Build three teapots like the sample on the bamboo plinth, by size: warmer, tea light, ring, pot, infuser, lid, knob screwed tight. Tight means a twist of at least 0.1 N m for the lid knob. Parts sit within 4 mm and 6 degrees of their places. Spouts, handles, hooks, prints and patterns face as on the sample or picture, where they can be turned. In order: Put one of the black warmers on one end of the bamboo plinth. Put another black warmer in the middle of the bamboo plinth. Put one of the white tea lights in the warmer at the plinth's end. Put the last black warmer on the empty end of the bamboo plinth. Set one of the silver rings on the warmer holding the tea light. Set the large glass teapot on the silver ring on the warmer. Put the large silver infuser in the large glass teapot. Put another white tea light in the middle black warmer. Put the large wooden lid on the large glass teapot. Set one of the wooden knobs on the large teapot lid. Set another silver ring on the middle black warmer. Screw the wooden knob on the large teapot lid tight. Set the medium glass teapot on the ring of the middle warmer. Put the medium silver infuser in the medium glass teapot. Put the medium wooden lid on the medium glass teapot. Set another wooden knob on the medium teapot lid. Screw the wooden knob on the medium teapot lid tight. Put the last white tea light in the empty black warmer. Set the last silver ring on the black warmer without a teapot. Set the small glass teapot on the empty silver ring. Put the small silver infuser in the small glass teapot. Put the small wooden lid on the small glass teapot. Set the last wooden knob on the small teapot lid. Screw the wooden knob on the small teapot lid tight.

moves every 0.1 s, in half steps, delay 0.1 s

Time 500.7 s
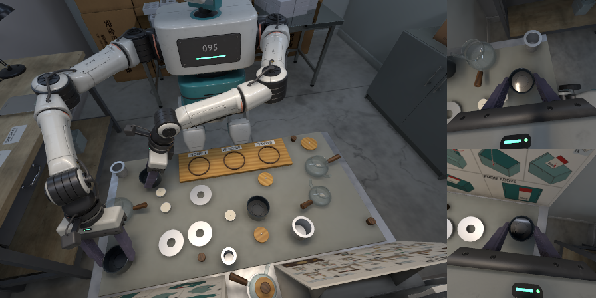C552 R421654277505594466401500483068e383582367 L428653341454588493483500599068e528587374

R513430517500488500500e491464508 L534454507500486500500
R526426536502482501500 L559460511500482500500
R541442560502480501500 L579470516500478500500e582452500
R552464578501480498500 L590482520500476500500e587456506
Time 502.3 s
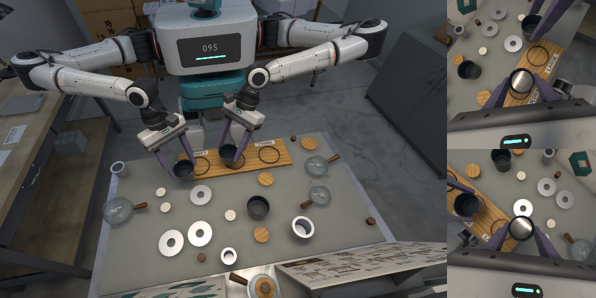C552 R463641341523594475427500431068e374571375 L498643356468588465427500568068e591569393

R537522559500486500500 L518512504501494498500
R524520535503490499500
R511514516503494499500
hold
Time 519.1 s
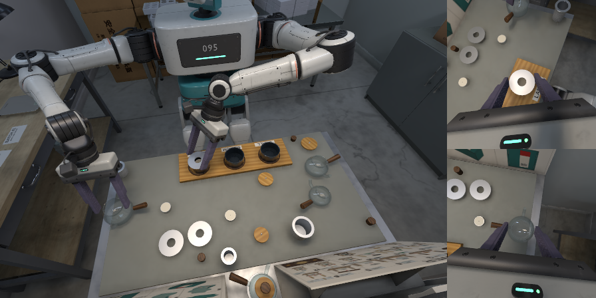C552 R411644309506594466401500484073e359578389 L470646351464588470437501578071e566569378

hold
hold
L500494500
L498484499
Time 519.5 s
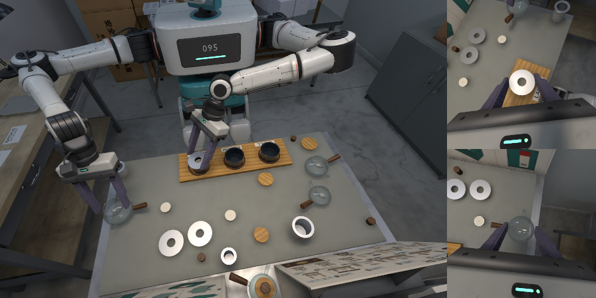C552 R411644309506594466401500484073e359578389 L470646352464588470437501578071e567569379

L489476490
L482478484
L480482483
L481486487
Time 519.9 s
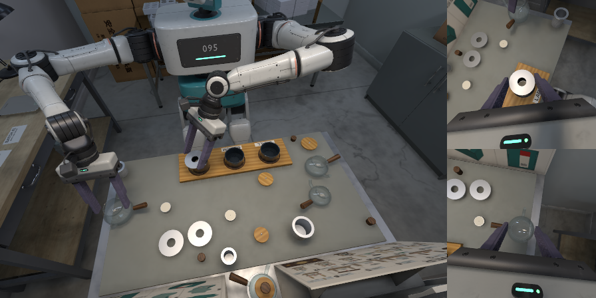C552 R411644309506594466401500484073e359578389 L467642349464588470437500578071e565567378

L490492492
hold
hold
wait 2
L510506508506500494500
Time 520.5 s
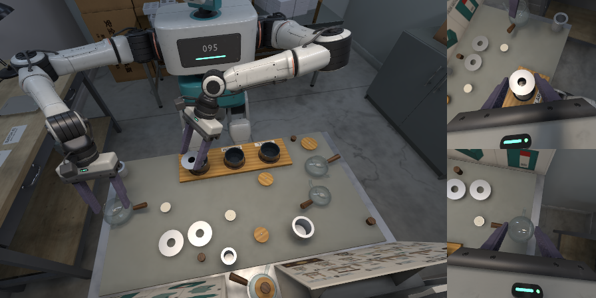C552 R411644309506594466401500484073e359578389 L465640348464588470437500578071e563567378

L520510515511500487500
L521514518511500485500
L518516515511500487500
L510516508507500492500
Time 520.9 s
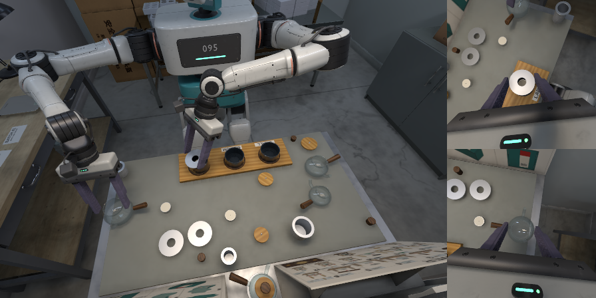C552 R411644309506594466401500484073e359578389 L468642350470592476437500578071e562566378

L503514503
L498510499
L495508496
L497508497494500504500
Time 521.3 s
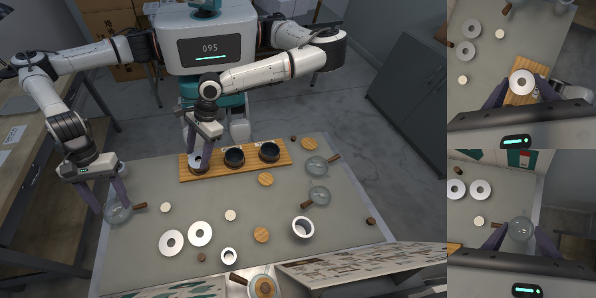C552 R411644309506594466401500484073e359578389 L469645351474594479437500578071e560567377

L500508500490500511500e523502506
L504506501489500515500e533502509
L504506501489500513500
L501506503495500509500
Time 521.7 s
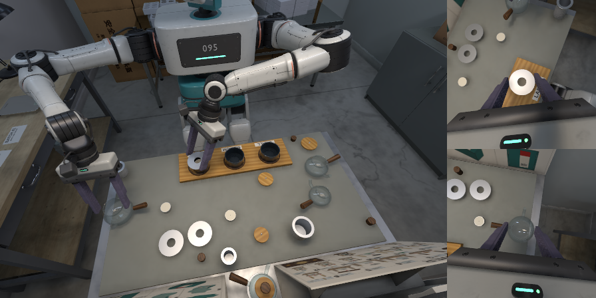C552 R411644309506594466401500484073e359577389 L469646351467590473437500578071e564568378

L501506503
hold
hold
R500500500500500500479
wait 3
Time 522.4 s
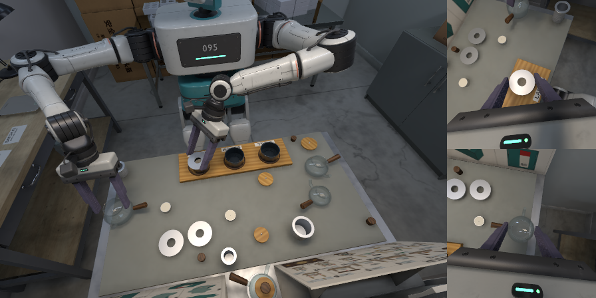C552 R411644309506594466401500484073e359577389 L469646351463588470437500578071e567568379

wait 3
R500500500500500500495
hold
hold
L499506502
L497506501
L496506501500498500500
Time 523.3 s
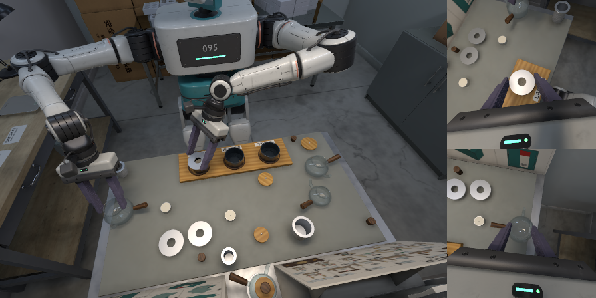C552 R411644309506594466401500484056e359577389 L469646351463588470437500578071e567568379

L496506501499498502500
L497504501499500504500
L499504502498500506500
L502502501496500505500
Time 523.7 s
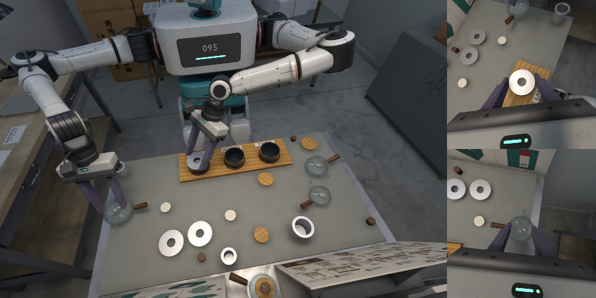C552 R411644309506594466401500484056e359577389 L469646351462587469436500577071e567569379

L504500501496500505500
L504500501
hold
L502500501
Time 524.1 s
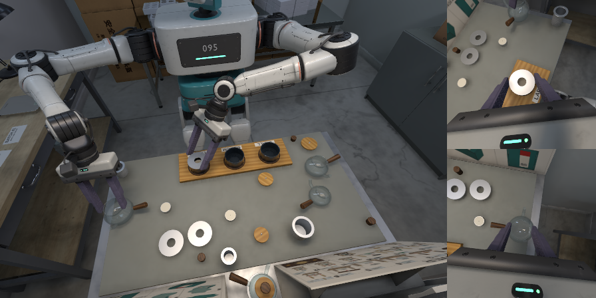C552 R411644309506594466401500484056e359577389 L469646352459585467436500577071e570570379

hold
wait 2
L500500500498500499511
hold
hold
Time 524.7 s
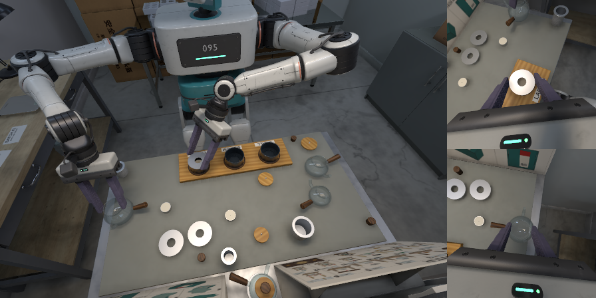C552 R411644309506594466401500484056e359577389 L469646352459585466436500577071e570570379

L500502500
hold
hold
R500492500500498500500 L500492500
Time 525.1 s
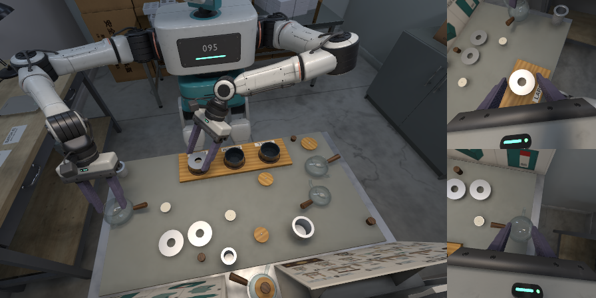C552 R411644309506594466401500484056e359577389 L469647352459585466436500577082e569570379

R500480500500492500500 L500476500
R503468499500482500500 L506466494500498500500
R506462502500472500500 L517462487502494501500
R509460505500466500500 L534466473502488501500
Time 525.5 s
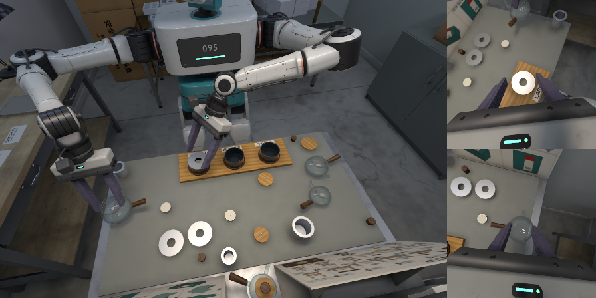C552 R412639309509594467403500474056e359577390 L471641351460585466435500576082e570568380

R512460508500464500500 L551476460501486498500e532484519
R518464510500462500500 L562486453501484498493e533486522
R525468515500462500500e501488503 L568490449501482498500e537496521
R530474518500462500500 L568494449501484498500e535502520
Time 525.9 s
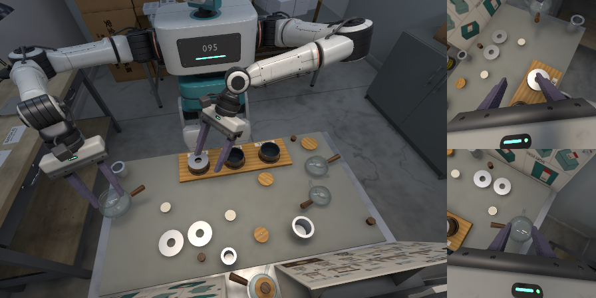C552 R415631311518594471414500448056e358575391 L482637342464585462427500569082e577565384

R533478522500462500500 L568496449501484498500
R533484522500462500500 L568498447501482498500
R534486524500462500500 L568498447503482499500
R534490524501464498500 L570498449503482499500
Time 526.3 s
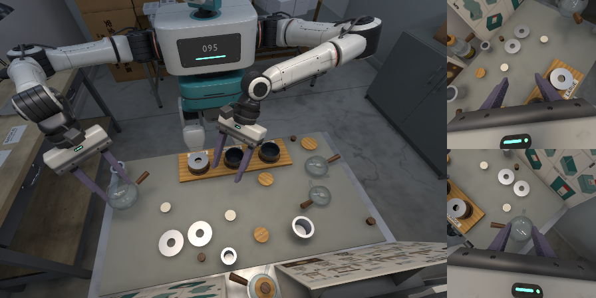C552 R422627316525594477433499426056e359574390 L497636330470586459419500559075e584566388

R536490525501464498500 L570498449501482498500
R536492525500462500500 L568500449500484500500
R533494526500462500500 L568502449500484500500
R533494526500462500500 L570500449501482498500
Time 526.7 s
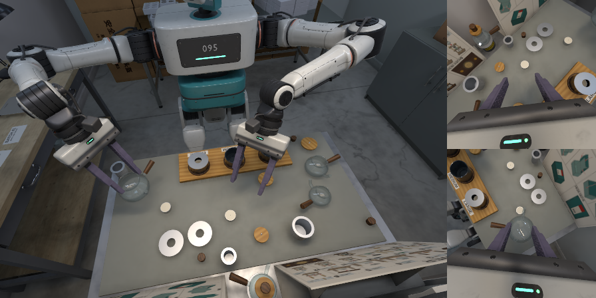C552 R431625322531594486460500408056e361574387 L514636318476587456412499547075e590568392

R533494526500462500500 L567500451501482498500e503498503
R534496524500462500500 L568500449501482498500
R534496524501464498500e516490484 L570500449501484498500
R535496527501464498500 L570502449503484499500
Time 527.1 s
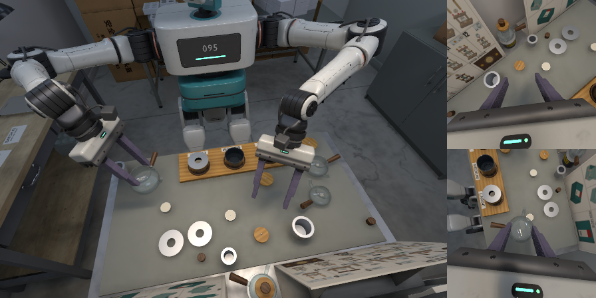C552 R437624327534594494484500401056e363573385 L527636308482587455407500536075e591568393

R533496526500462500500 L568504449502482501500
R533498526502462501500 L563504451500484500500
R533498526500462500500 L558508458501486498500
R532498525500462500500 L547508467501488498500
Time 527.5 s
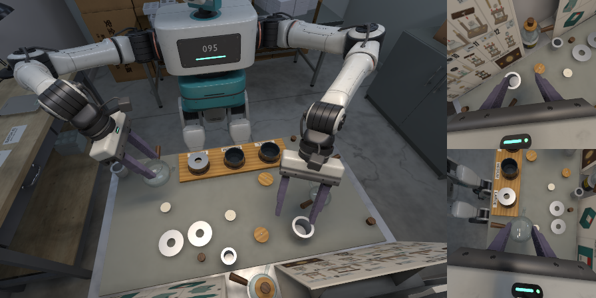C552 R445624333534594505513500401056e367572381 L542637297488588454403499525075e590571392

R532498525500464500500 L530512479498490499500
R532498525501464498500 L515512488498494499500
R533498528500462500500 L506506496
R532500525500462500500 L501500498
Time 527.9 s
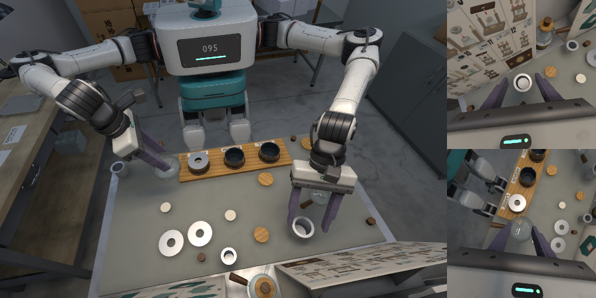C552 R452623338532594514541500409056e372572376 L547639293491588454402500519075e589573390

R532500525500462500500 L500500500
R532500525500462500500
R532500525500462500500e535492478
R530500523500464500500e534492480
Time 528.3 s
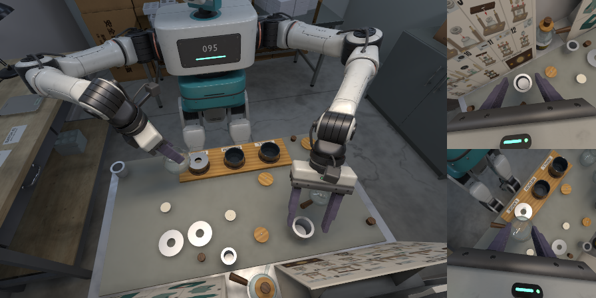C552 R460624345525594523568500427056e381571370 L547639293491588454402500519075e589573390

R530500525500464500500e534498480
R530500525500462500500e539498479
R530502523500462500500e541498480
R530504523502464501500e540500482
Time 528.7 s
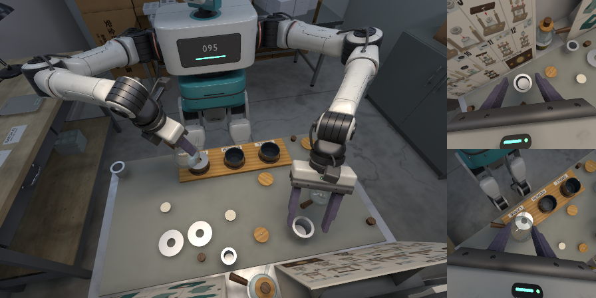C552 R465624349518594528584500446056e387571366 L547639293491588454402500519075e589573390

R528506522501466498500e537502483
R521508518500470500500
R511512510500478500500
R505510504500486500500
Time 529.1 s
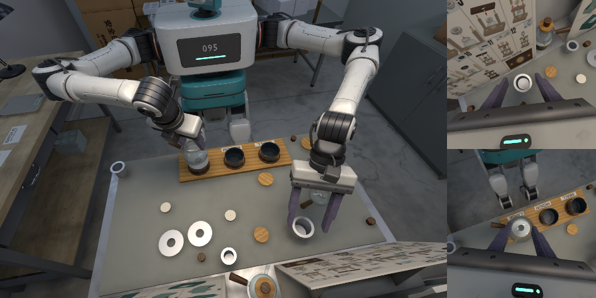C552 R471626354511594532595500468056e395571363 L547639293491588453402500519075e589573390

R501504503
hold
hold
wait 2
R501508498 L500514500
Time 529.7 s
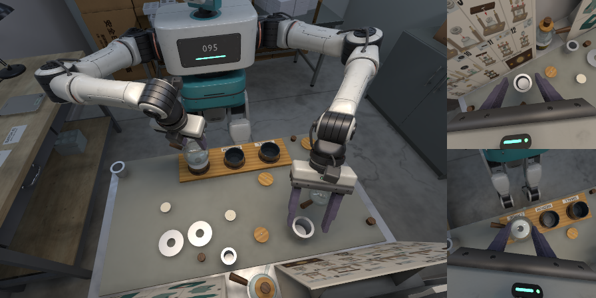C552 R471627354509594533596500472056e396572362 L547639293491588454402500519075e589573390

R503516499 L500528500
R503520499 L500532500
R500516500 L500524500
L499512502
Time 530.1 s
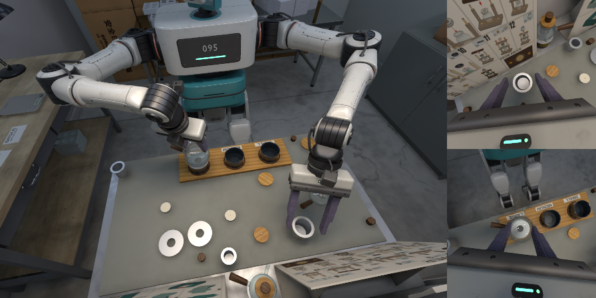C552 R472630354509594533596500472056e397573362 L547644293491588454402500519075e589575390

R500502500 L499504502
hold
hold
R500500500500500500510 L500500500502500501480
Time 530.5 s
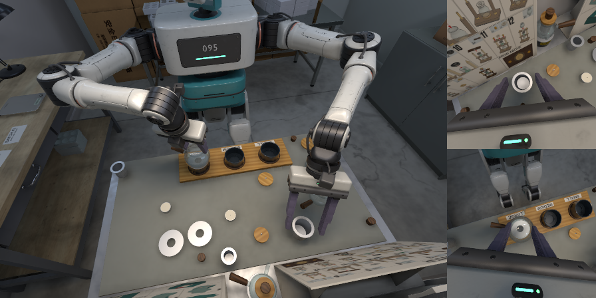C552 R472631354509594533596500472056e397574362 L547645293491588453402500519075e589575390

hold
L500500500500500500500
hold
hold
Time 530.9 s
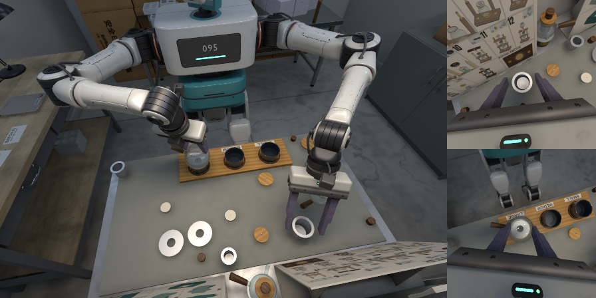C552 R472631354510594533596500472065e397574362 L547645293491588454402500519066e589576390

L500500500
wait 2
R500484500 L495492503
R498470499500504500500 L487482508500502500500
R496472492497514501500 L473474518500506500500
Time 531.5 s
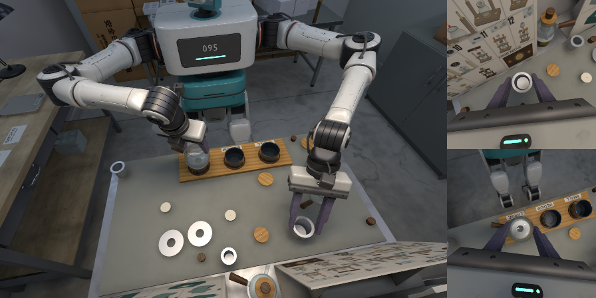C552 R472629354510594533596500472066e396572362 L547644294491588454402500519057e589575390

R492482485496526501500 L461474529500510500500
R491492478496534501500 L449472538500514500500
R486498472495536503484 L442470542500516500500e500472506
R484502472497538503500 L439468543500516500500e500474506
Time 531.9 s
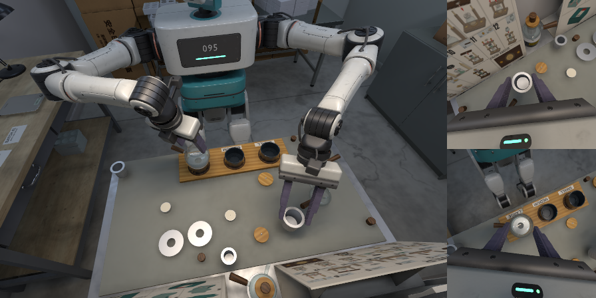C552 R470625351514595528590500456066e393571363 L539639299488588455403500526057e590572391

R484504472495538503500 L439470545500516500500e499482504
R483506469494538504500 L440470545500516500500e497482503
R483506469496538505500 L440468545502516501500
R483506469497538503500e484488511 L439468545502516501500
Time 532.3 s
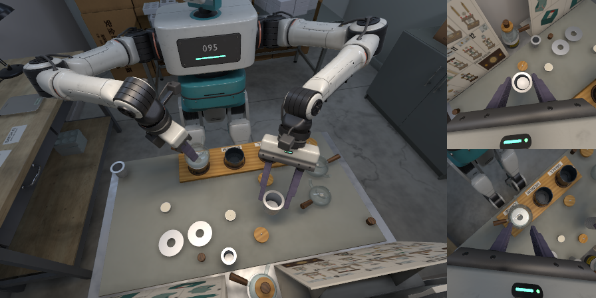C552 R467626344519596520573500432050e388570366 L526632309483588456407500537057e590567392

R484508472496538505500e484490511 L439470545500516500500
R484508472496538505500 L439470545500514500500
R482508471496536505500 L439470543502514501500
R482506471496536505500 L439470545502516501500
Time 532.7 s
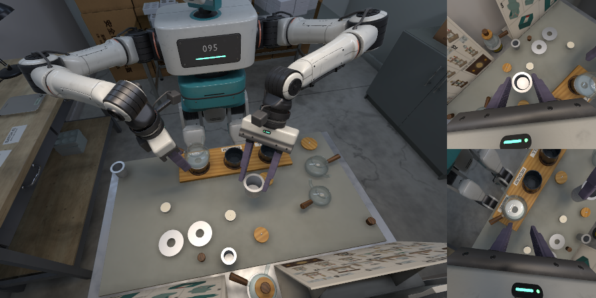C552 R463628338520597512551501414050e385569368 L512625319478588458412501547057e587563392

R482508471498538506500 L440470545500516500500
R480508470498538506500 L440470545500516500500
R482510473498538506500 L439472545499516502500
R482510473498538506500 L439472545500516500500
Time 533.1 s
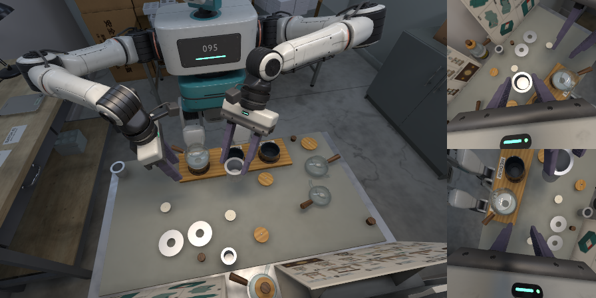C552 R459629331518598505524501403050e384568369 L499619329473588461418500558057e583559390

R482510473498538506500 L438472547502516501500e471474492
R482510473498538506500 L439472545502516501500
R482512473501538504500 L439472545500516500500
R482514473501536504500 L440478547500514500500
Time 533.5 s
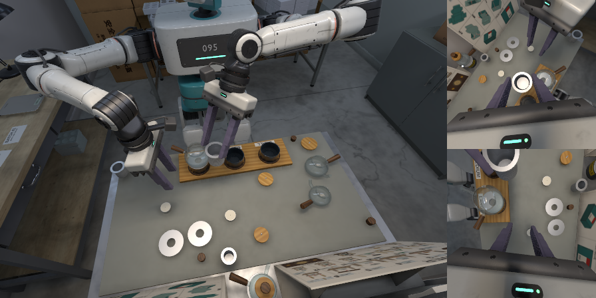C552 R455632325515599499495500400050e383568369 L486613339469588465426500567057e577554389

R483514475500536506500 L440480545499514502500
R484516478500538506500e509492497 L447490539499514502500
R484518478502538507500 L458500532502512501500
R484520478503538505500 L474512521502508501500
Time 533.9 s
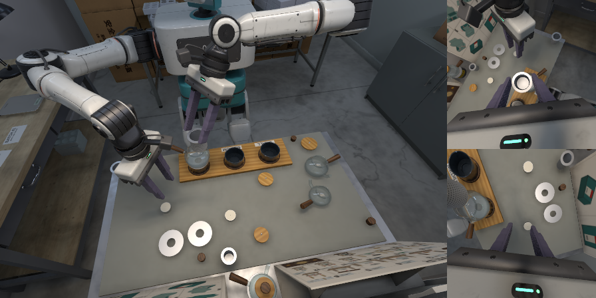C552 R451635320510599496467500406050e385567368 L473609349465588468433500575057e570550387

R485524482503538505500 L487518508500506500500
R488526485503538505500 L495514503
R491528489503536505500
R492530491503536505500
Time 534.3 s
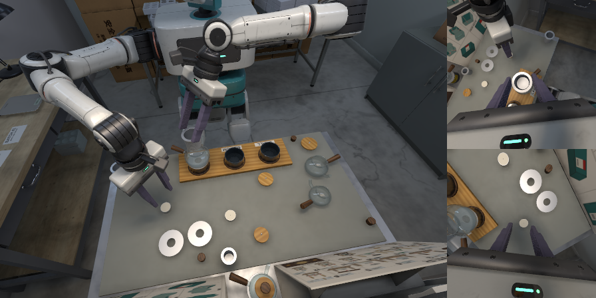C552 R448640316505600497441500419050e387568367 L469612351464588470437500578057e567551385

R494530494503538503500
R497530497503536503500
R498528499503534503500
R499522502503526503500
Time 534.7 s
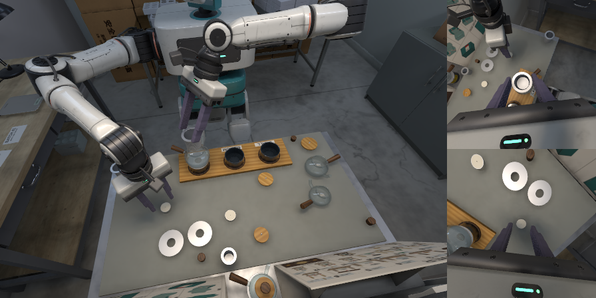C552 R447647314501600498421500439050e390570365 L469612351464588470437500578057e567551385

R499516502502518501500
R500508500500510500500
hold
hold
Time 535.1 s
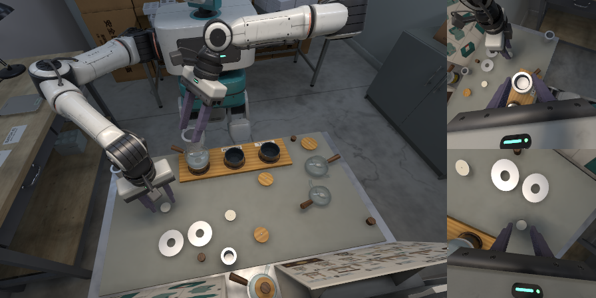C552 R446650315500600500413500451050e391572364 L469612351464588470437500578057e567551385

hold
hold
R500516500 L502514501
R500534500 L502526501
R500540500 L500532500
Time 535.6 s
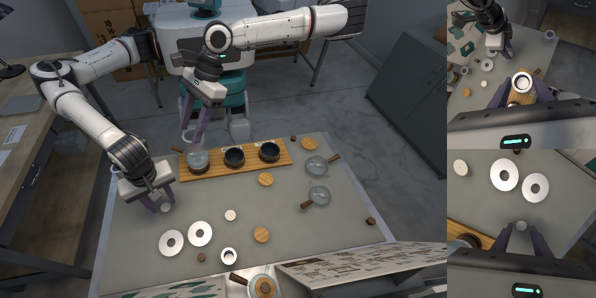C552 R446654315500600500413500451050e391573364 L469615351464588470437500577057e568553385

R500530500 L500532500
R500516500 L500532500
R500506500 L500532500
L499532502
